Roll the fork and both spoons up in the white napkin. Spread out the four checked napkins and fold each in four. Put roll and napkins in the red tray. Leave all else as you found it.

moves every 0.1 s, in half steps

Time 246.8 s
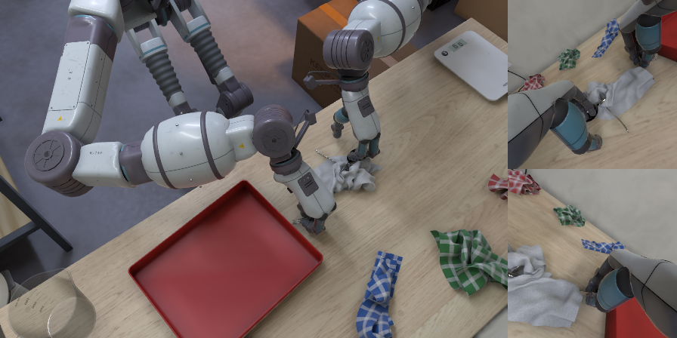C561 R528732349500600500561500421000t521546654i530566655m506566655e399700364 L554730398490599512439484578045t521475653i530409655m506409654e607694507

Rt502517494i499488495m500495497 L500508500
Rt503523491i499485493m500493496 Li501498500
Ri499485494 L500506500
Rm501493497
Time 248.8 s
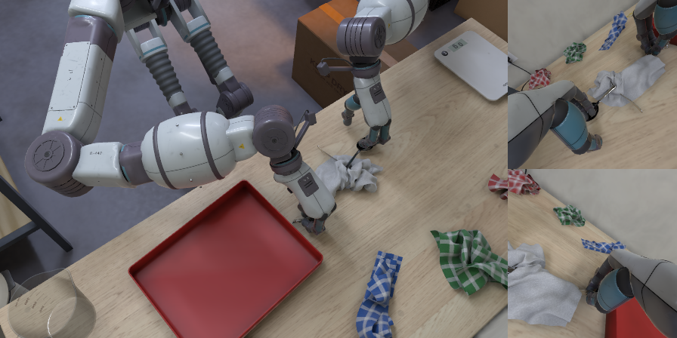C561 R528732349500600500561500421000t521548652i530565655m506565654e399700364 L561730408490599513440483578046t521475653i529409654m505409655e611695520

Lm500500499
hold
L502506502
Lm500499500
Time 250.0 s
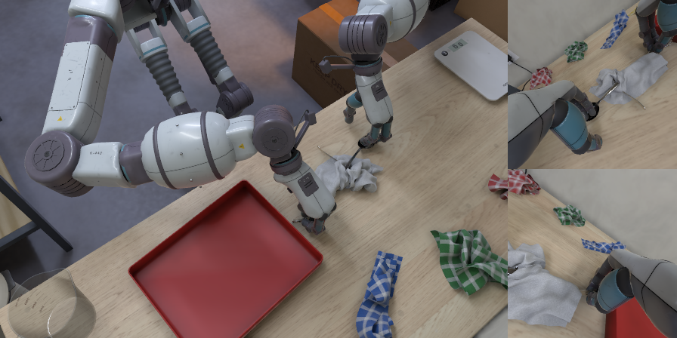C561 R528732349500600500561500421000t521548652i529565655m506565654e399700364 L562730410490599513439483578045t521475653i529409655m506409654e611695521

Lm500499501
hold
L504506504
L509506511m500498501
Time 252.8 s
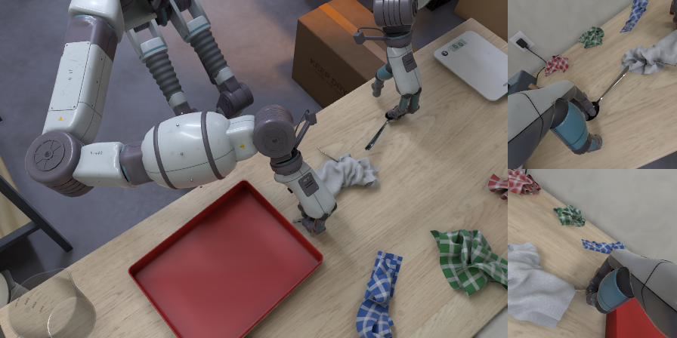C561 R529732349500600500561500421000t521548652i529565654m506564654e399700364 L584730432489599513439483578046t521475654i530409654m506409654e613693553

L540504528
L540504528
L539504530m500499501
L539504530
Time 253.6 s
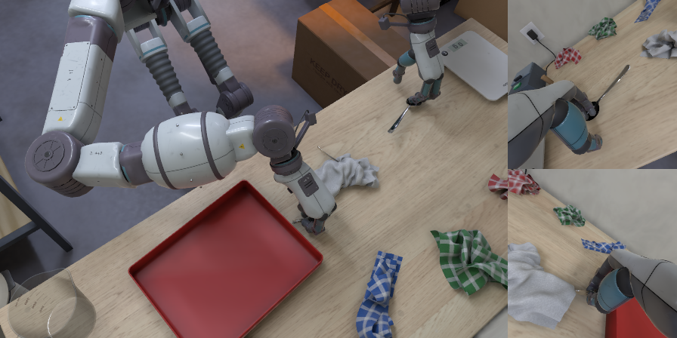C561 R528732349500600500561500421000t521548652i529565654m505564654e399700364 L599730443489599513440483578046t521475654i530409654m506408655e611691570

L539504530
L539504530
L539504530m499500500
L540504528
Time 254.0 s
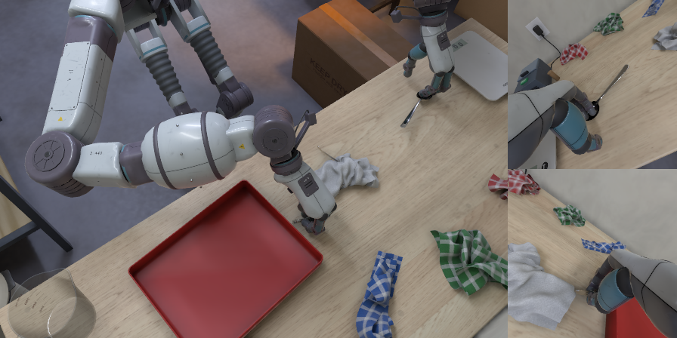C561 R528732349500600500561500421000t521548652i529565654m505564654e399700364 L607730449489599513440483578046t521475654i530408655m506408655e609689577

L528504519
L513504509i501500499
hold
hold
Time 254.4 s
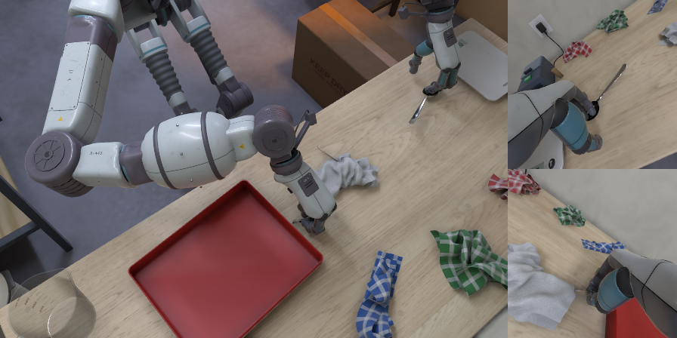C561 R528732349500600500561500421000t520548652i529565654m505564654e399700364 L611730451489599513439483578046t521475654i530408654m505409654e608689579

Lm500499500
Lt500501499m500498500
L500496502t500505499i500496500m500494500
L498488500t500507500i500492500m500490500
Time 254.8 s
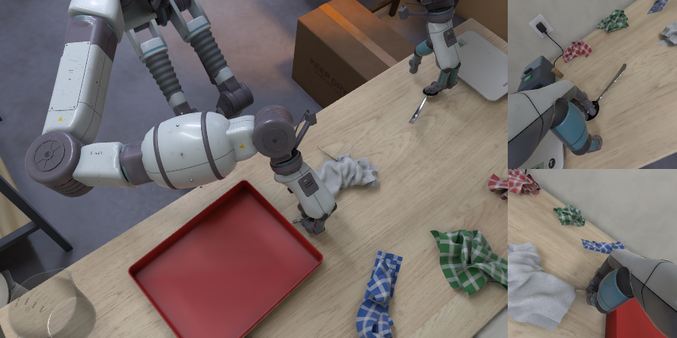C561 R529732349500600500561500421000t520548652i529565654m505564654e399700364 L611730452489598513439483578049t521476653i530407654m506407654e608689579

L498478498500500500500m500491500
L498472498i499497500m501494500
L498470498i499501500m500499500
L496470498m500502500
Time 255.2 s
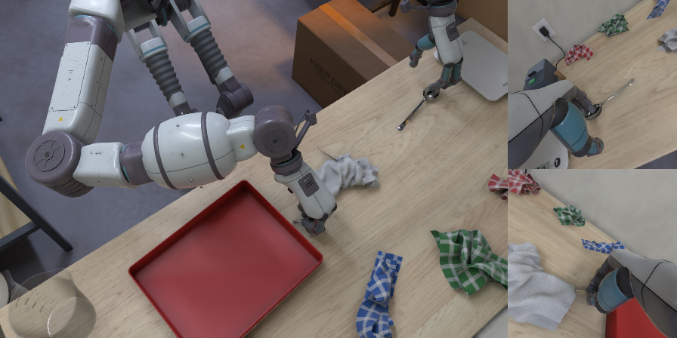C561 R529732349500600500561500421000t520548652i529565654m505564654e399700364 L610725451489599513439483578062t521482653i530401654m506398654e609688578

L495474493m500503500
L491476489500502500500
L484480478498504498500
L477480470496506498500e507496469
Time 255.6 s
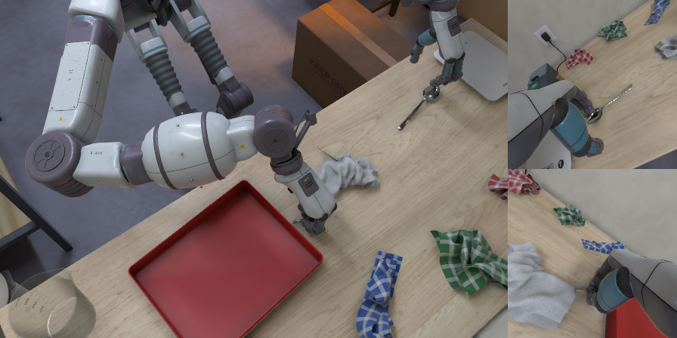C561 R529732349500600500561500421000t520548652i529565654m505564654e399700364 L608719449490599513440484579060t521482653i529402654m506401654e609688575

L470482459496510498500e510498463
L464480452494512497500e510500457
L461482446494512495500
L457480442494512495500
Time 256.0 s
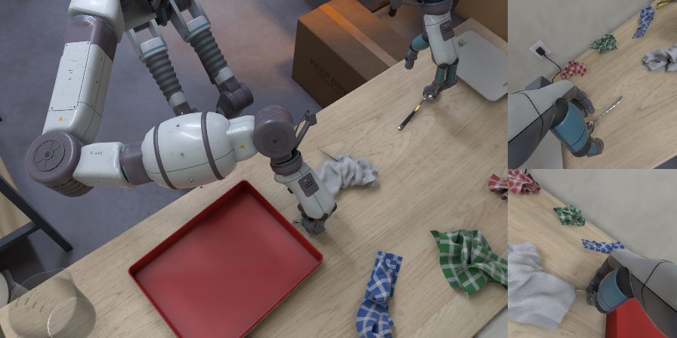C561 R529732349500600500561500421000t520548652i529565654m505564654e399700364 L602716441492599511445487583060t521482653i529402654m506401654e612688566

L456482438492514495500
L456484438492514497500
L455486440492514497500
L457488442492514495500e503502442
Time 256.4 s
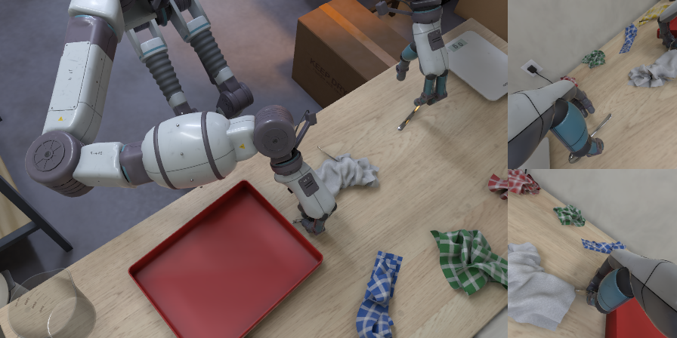C561 R529732349500600500561500421000t520548652i529565654m505564654e399700364 L592712426497600506455493589060t521482653i529402654m506401654e613690553

L461490446492512495500e503500450
L464490450494512497500e502502456
L470494459494510497500
L475496466496508498500
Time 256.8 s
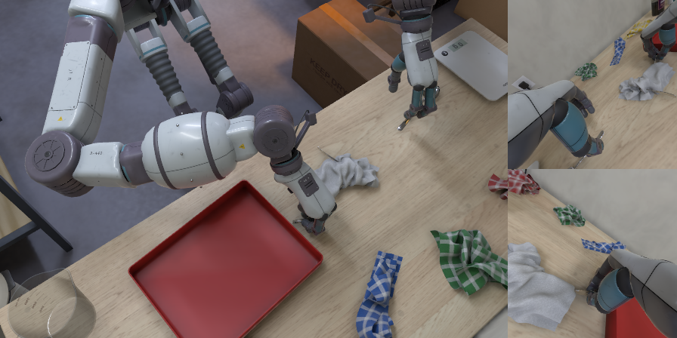C561 R529732349500600500561500421000t520548652i529565654m505564654e399700364 L585710415500600502462498593060t521482653i529402654m506401654e613690543

L484498480
L495498493498502500500
L500500500
Rt501520493i500483493
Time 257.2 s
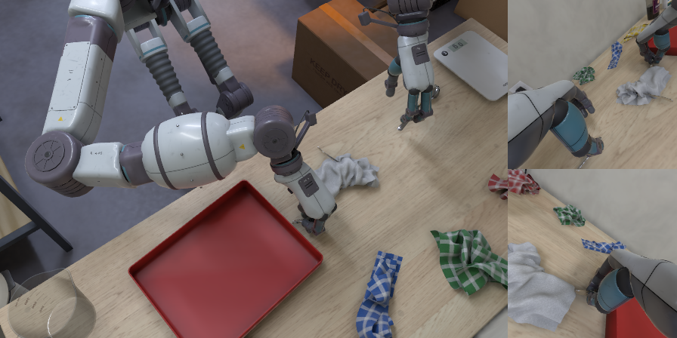C561 R529732349500600500561500421000t520548652i529565654m505564654e399700364 L583710413500600501464499593060t521482653i529402654m506401654e613691540

hold
hold
hold
hold
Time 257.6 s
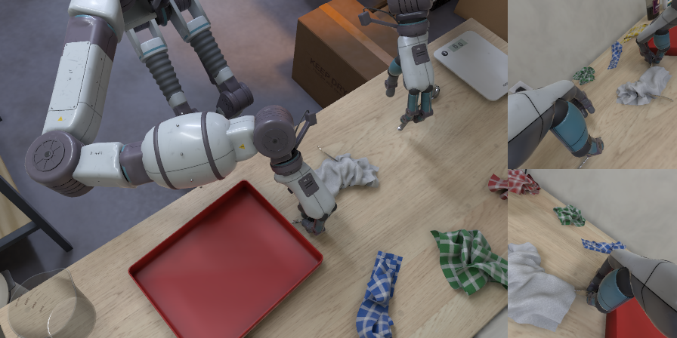C561 R529732349500600500561500421000t520548653i528565655m505564654e399700364 L583710413500600500464500593060t521482653i529402654m506401654e613691540

hold
hold
hold
hold
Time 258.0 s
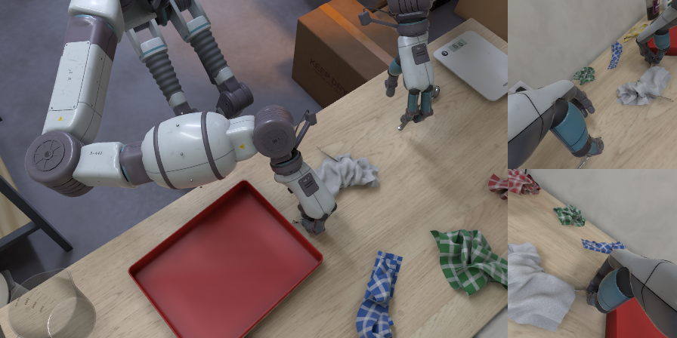C561 R529732349500600500561500421000t520548653i528565655m505564654e399700364 L583710413500600500464500593060t521482653i529402654m506401654e613691540

hold
hold
hold
hold
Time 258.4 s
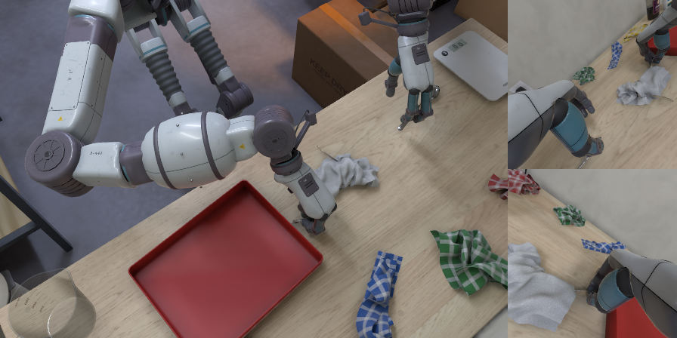C561 R529732349500600500561500421000t520548653i528565655m505564654e399700364 L583710413500600500464500593060t521482653i529402654m506401654e613691540

hold
hold
hold
hold
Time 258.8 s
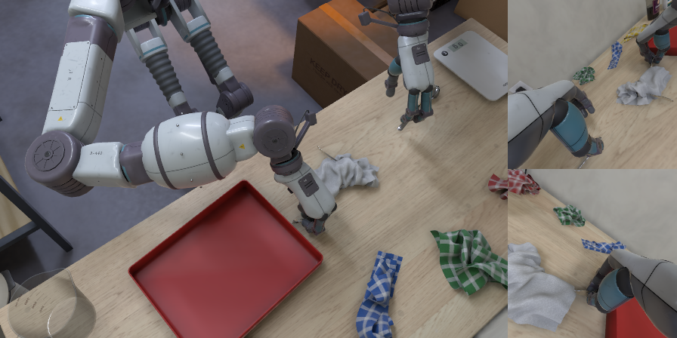C561 R529732349500600500561500421000t520548653i528565655m505564654e399700364 L583710413500600500464500593060t521482653i529402654m506401654e613691540

hold
hold
Ri501483492m501495497 L493502485500504500500t500499500i500501500m500501500
L487504469500510500500t501500500i500500501m500500501
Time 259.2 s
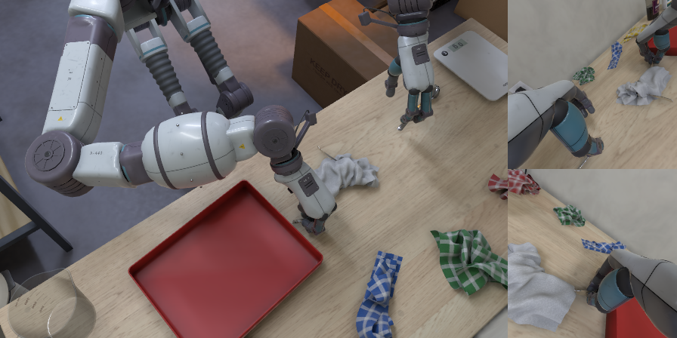C561 R529732349500600500561500421000t520548653i528565654m505564654e399700364 L582710412500600500465500594060t521482653i529402654m506401654e613691539

L480508456500514500500t501494500i500504500m500502500
L479512450500516500500t500499500i500501500m500501500
L475514445500516500500t500497500i500502500m500502500
L473514441500516500500t500491498i500506499m500505499e493504445
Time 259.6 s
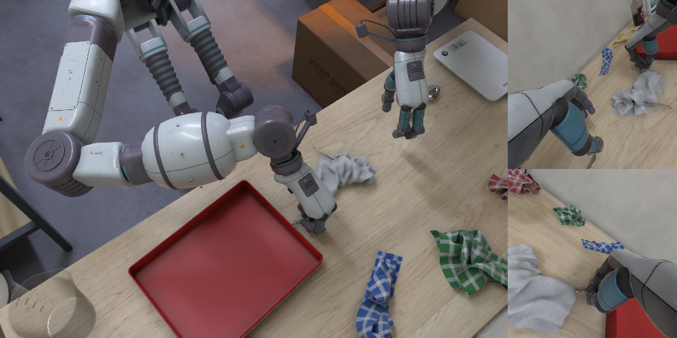C561 R529732349500600500561500421000t520548653i529565654m506565654e399700364 L578712402500600501476499597055t522479653i529404655m506403655e612693529

L473514441498516500500t500499500i500501500m500501500
L475514443498516500500t500502500m500501500
L477518450500514500500
L480518456500510500500
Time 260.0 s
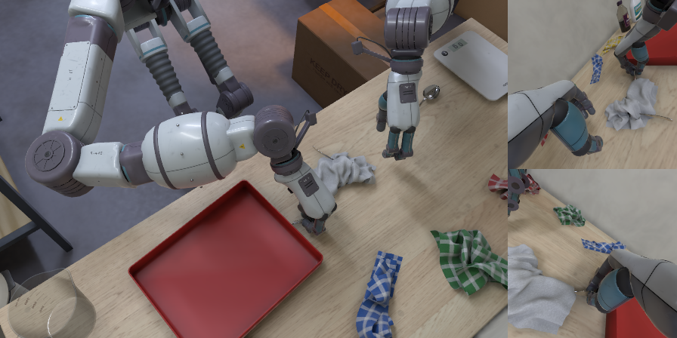C561 R529732349500600500561500421000t520548653i529565654m506565654e399700364 L572715390500600501487499599052t522478653i529406655m506405654e610695518

L485518464498506500500
L489520471
L488524477
L490526481m500499500
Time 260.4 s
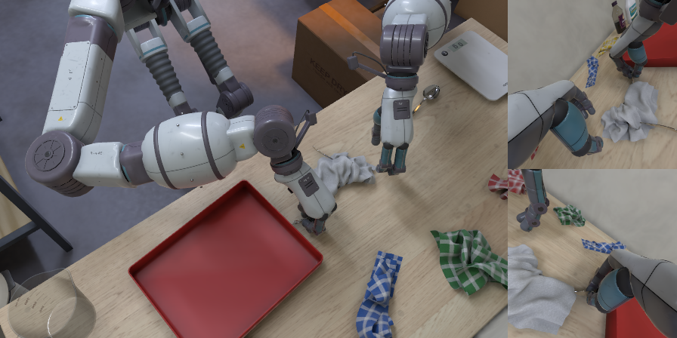C561 R529732349500600500561500421000t520548653i529564654m506565654e399700364 L569720383500600501490499599053t522479653i529405655m506405654e608697512

L493524485
L495520489
L499512494
hold
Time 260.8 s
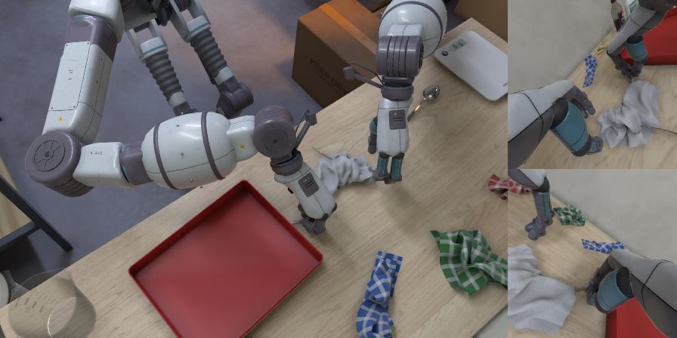C561 R529732349500600500561500421000t520548653i529564654m506565654e399700364 L568724381500600501490499599053t522479653i529405655m506404654e607700510

hold
hold
hold
hold
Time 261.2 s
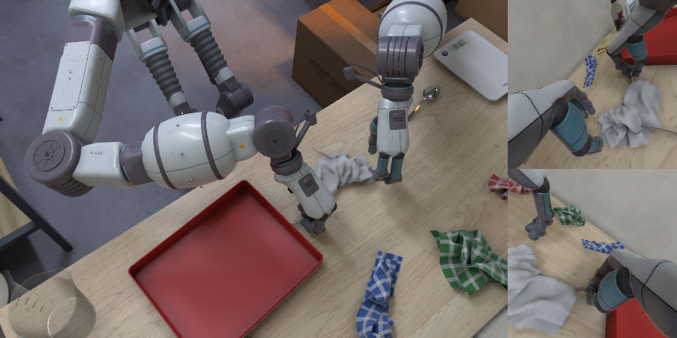C561 R529732349500600500561500421000t520548653i529564654m506565654e399700364 L568724381500600500490500599053t522479653i529405655m506404654e607700510

hold
hold
hold
Ri500484493
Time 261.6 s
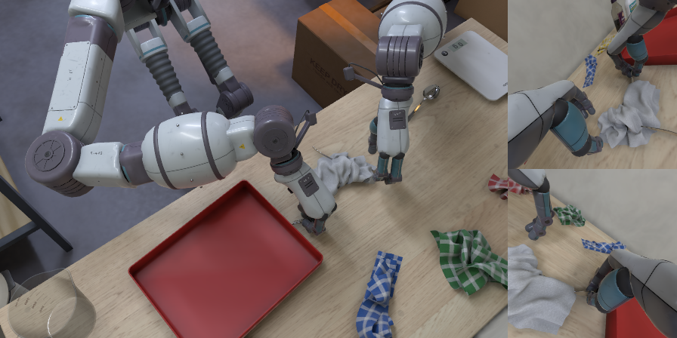C561 R529732349500600500561500421000t520548653i529564654m506565654e399700364 L568724381500600500490500599053t522479653i529405655m506404654e607700510

hold
hold
Ri498486494
hold
